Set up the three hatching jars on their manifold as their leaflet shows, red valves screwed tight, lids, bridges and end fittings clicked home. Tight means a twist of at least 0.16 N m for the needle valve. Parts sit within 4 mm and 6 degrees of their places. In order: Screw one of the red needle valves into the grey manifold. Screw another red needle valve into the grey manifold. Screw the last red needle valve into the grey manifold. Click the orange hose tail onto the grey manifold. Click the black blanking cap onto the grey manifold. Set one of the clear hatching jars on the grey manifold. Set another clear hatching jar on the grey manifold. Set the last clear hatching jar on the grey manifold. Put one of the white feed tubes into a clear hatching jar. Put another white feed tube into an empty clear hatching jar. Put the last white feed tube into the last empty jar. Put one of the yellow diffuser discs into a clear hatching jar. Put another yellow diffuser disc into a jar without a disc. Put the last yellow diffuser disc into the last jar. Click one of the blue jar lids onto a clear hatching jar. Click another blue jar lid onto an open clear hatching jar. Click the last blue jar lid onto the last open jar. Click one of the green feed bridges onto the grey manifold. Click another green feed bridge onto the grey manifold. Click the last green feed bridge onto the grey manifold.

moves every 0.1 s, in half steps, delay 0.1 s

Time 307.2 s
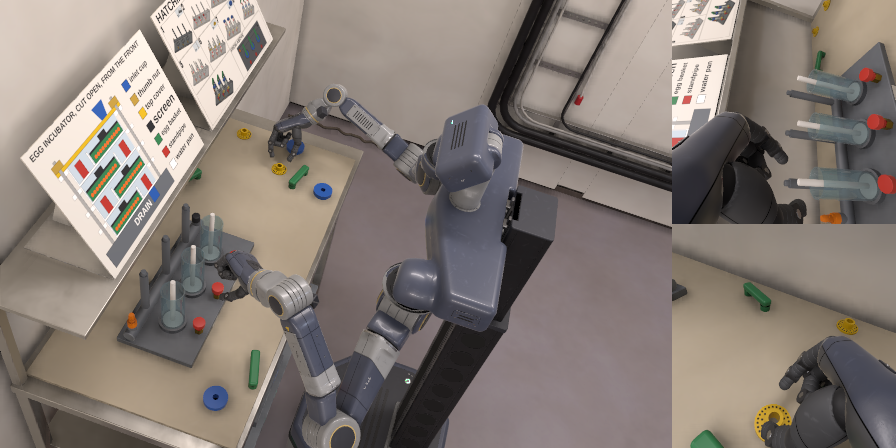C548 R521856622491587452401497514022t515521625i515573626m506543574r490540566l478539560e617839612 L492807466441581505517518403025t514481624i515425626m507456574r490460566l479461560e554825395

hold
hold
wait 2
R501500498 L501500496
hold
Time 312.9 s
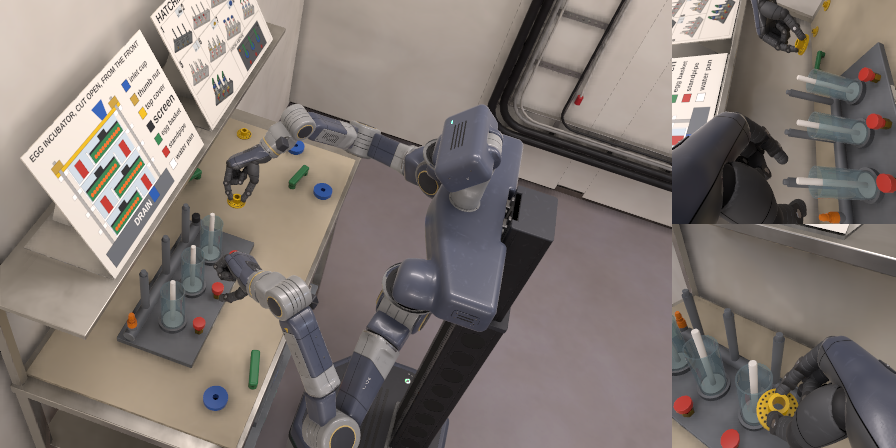C548 R492818539494586450400498507005t514532624i516562625m506544566r491540559l480538554e572818607 L492807466442581505517518403025t514481624i515425626m507456574r490460566l479461560e555825395

R462476410500498500500
R458486411500498500500e441464439
R452494413501496498500e447466434
R453502424e455474435
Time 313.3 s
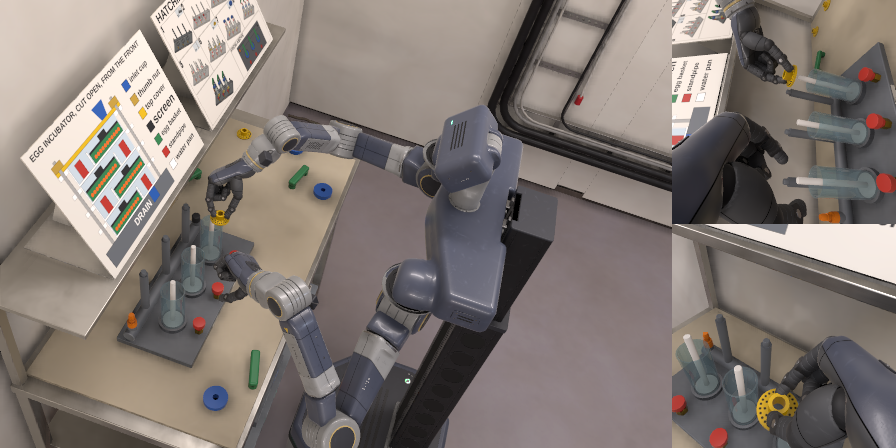C548 R484813519497587450400499505005t514532624i516562625m506544566r491540559l480538554e557809595 L492807466442581505517518403025t514481624i515425626m507456574r490460566l479461560e554825395

R457508436501498498500
R467512454
R478512471502500501500
R489506488
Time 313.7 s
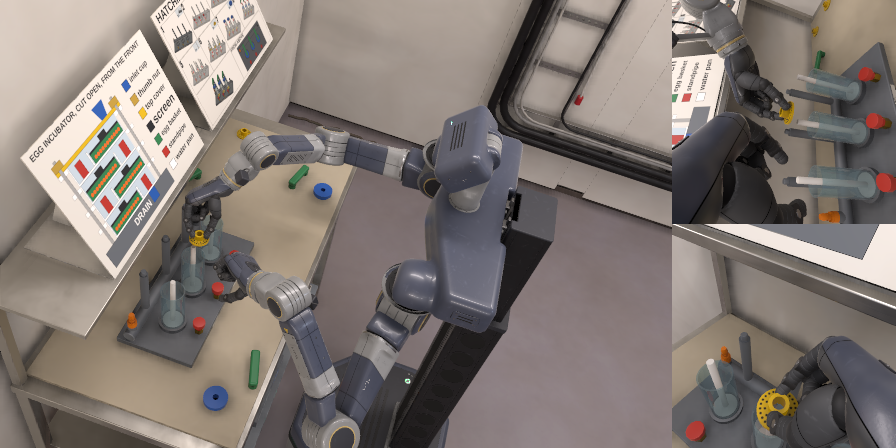C548 R474815505500587451400501503005t514532624i516562625m506544566r491540559l480538554e549805582 L492807465442581505517518403025t514481624i515425626m507456574r490460566l479461560e554825395

R498500499
hold
hold
hold
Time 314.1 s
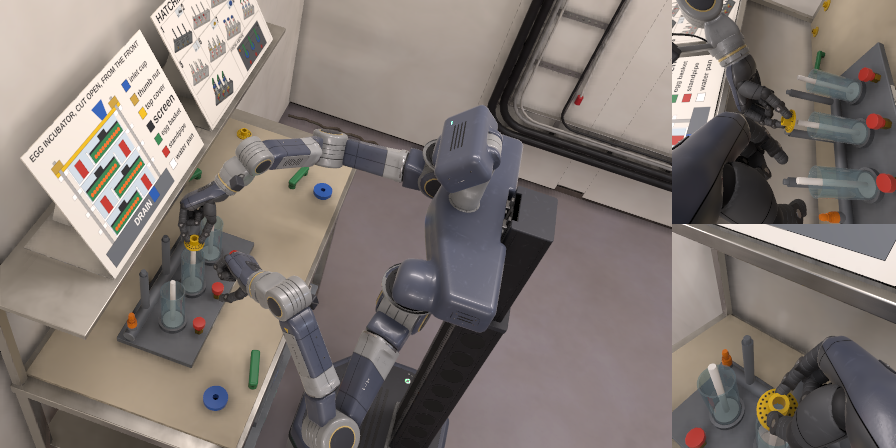C548 R472816503499587451400501503005t514532624i516562625m506544566r491540559l480538554e548805580 L492807466442581505517518403025t514481624i515425626m507456574r490460566l479461560e554825395

hold
R503498503
R505498504
hold
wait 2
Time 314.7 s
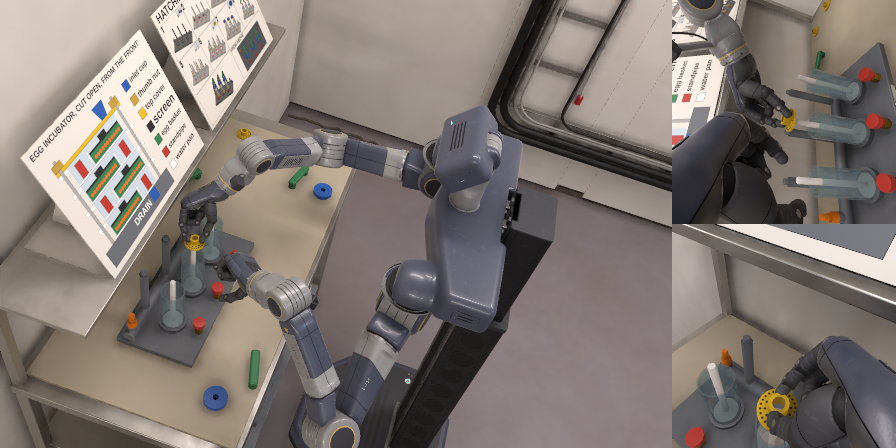C548 R472816503499587451400501503005t514532624i516562625m506544566r491540559l480538554e549805580 L492807466442581505517518403025t514481624i515425626m507456574r490460566l479461560e554825395

R501508503499498497500
R499516504
R499516504
R501512503
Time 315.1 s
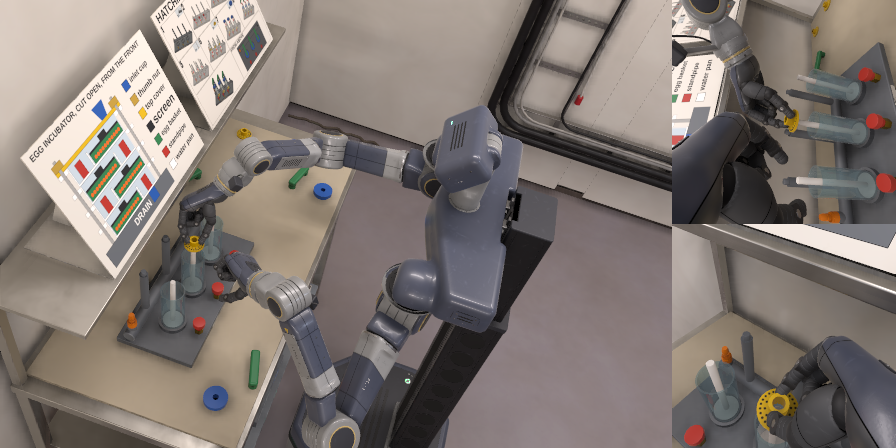C548 R472818504501587451400502502005t514532624i516562625m506544566r491540559l480538554e549806580 L492807466442581505517518403025t514481624i515425626m507456574r490460566l479461560e554825395

R504508501
R504506501
R502508501
R502508501
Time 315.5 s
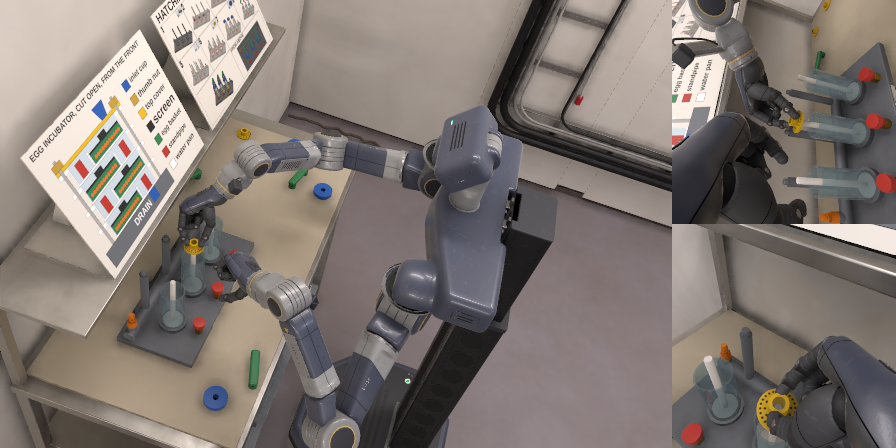C548 R472820504501587451400502502005t514532624i516562625m506544566r491540559l480538554e549807580 L492807466442581505517518403025t514481624i515425626m507456574r490460566l479461560e554825395

R504504501
hold
hold
R502510501
